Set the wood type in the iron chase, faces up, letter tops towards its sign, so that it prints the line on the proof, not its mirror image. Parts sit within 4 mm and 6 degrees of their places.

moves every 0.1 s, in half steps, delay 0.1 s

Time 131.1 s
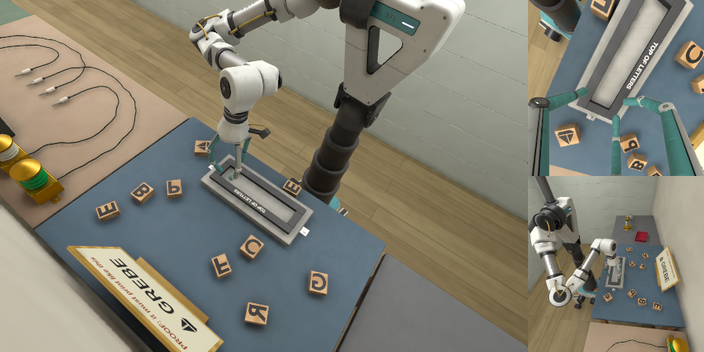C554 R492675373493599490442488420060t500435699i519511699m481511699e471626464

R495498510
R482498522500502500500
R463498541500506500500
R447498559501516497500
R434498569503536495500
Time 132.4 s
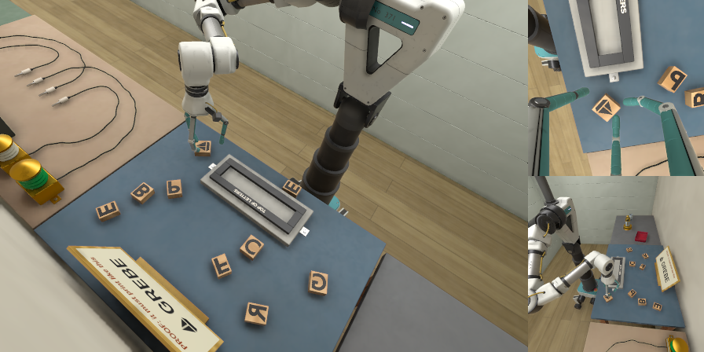C554 R467677400499600497402498478060t500435699i519511699m481511699e471609493

R479528528504520499500
R493520511
hold
hold
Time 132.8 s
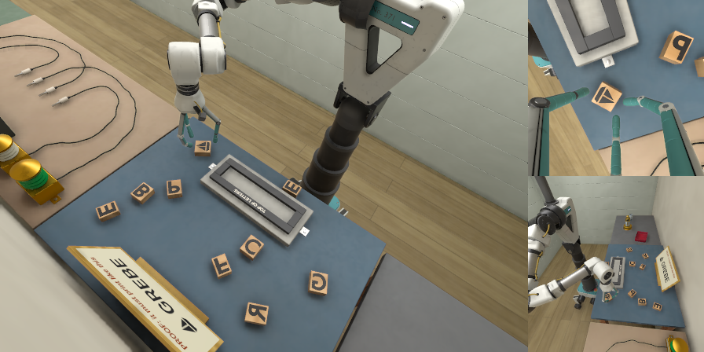C554 R462681407500600500400500494060t500435699i519511699m481511699e472606498

R502500499
hold
hold
hold
R503516501
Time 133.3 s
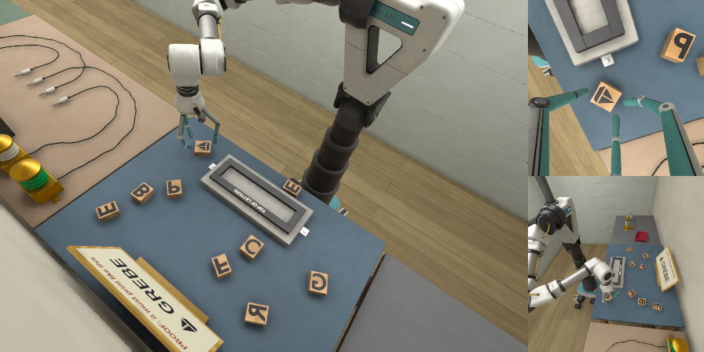C554 R462682407500600500400500494060t500435699i519511699m481511699e472606498

R502532499
R502538499
R502530499
R503516501498500501500
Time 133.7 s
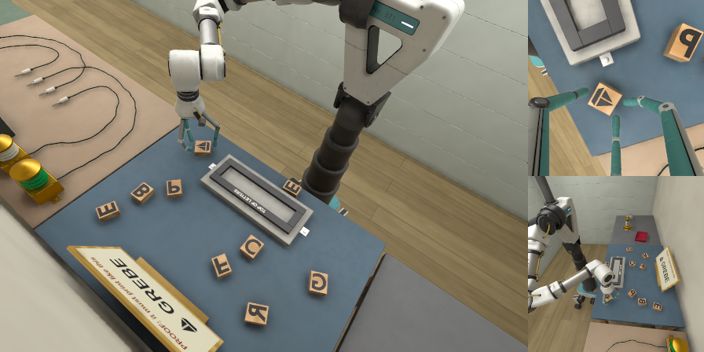C554 R462687407500600500400500494060t500435699i519511699m481511699e473608497

R503506501
hold
hold
hold
Rt500509500i497498501m503498501
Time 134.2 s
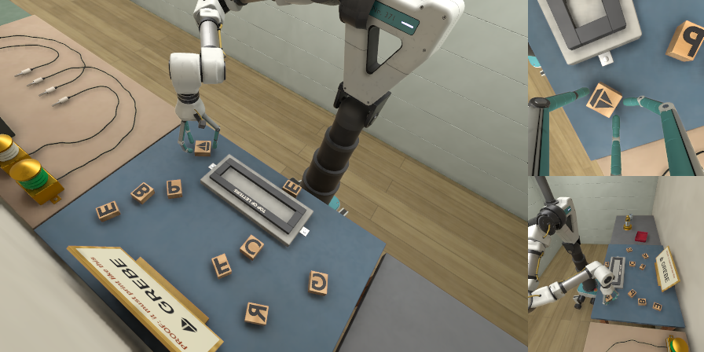C554 R462688407500600499400500494060t500435699i519511699m481511699e473609498

hold
Rt500509500i497498501m503498501
Rt500508500i495497500m504497500
Rt500508500i495497499m505497499
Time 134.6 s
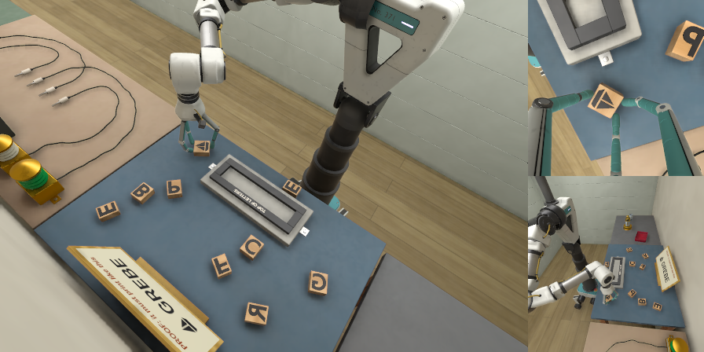C554 R462688407500600499400500494048t500445699i516509701m484509700e473609498

Rt500508500i495497499m505497499
Rt500509499i495495498m505496499
Ri495494498m504494499
Rt500509500i496492498m503492499
Rt500508500i496491498m503491498
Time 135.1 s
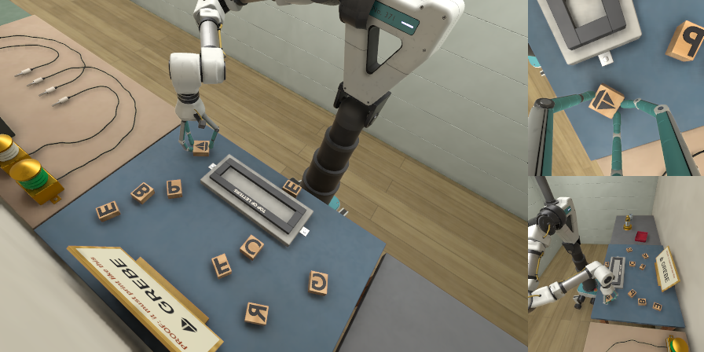C554 R462688407500600499400500494041t500448699i512509700m488509700e473609498

Rm504491498
Ri496492498
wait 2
R504482499
R506464498
